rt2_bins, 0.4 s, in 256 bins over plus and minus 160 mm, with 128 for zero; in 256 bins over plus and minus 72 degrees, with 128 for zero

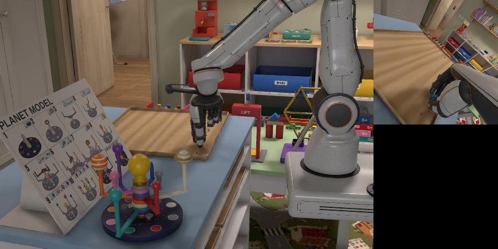R 464 -109 36, 0 0 -100, 17 -99 0, 18, tips 21 44 177, 34 82 179, 9 85 178, -14 57 94, -31 55 85. Base. Camera 268 1311 590, 16 -93 -33, -99 -16 -2

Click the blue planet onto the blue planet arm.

0 128 128 129 128 128 128 252 129 137 125 127 126 127 128 125 127 128 128 124 129 129 124 128 128 128
